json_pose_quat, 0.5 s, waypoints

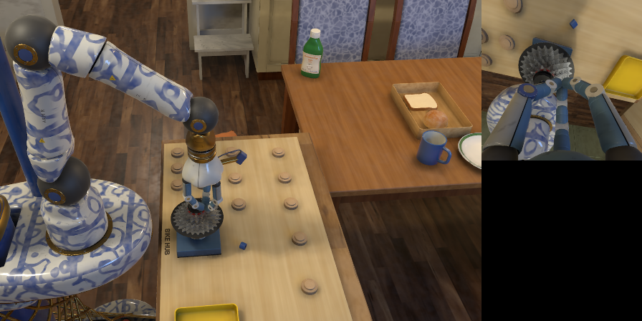R 369 -43 175, 0 -1 -100, -26 -96 1, 0, tips 0 -8 147, 7 4 147, -6 4 147. Base. Camera 353 -826 995, 9 75 -66, 99 -11 1
{"arm": {"position": [0.369, -0.043, 0.175], "rotation": [0.003, 0.991, -0.133, 0.002], "gripper": 0.000, "thumb": [0.000, -0.008, 0.147], "index": [0.007, 0.004, 0.147], "middle": [-0.006, 0.004, 0.147]}, "base": [0.000, 0.000, 0.000]}

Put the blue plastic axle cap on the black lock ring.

{"arm": {"position": [0.438, -0.041, 0.145], "rotation": [0.058, 0.998, -0.005, 0.006], "gripper": 0.029, "thumb": [0.000, -0.023, 0.147], "index": [0.019, 0.011, 0.147], "middle": [-0.019, 0.012, 0.147]}}
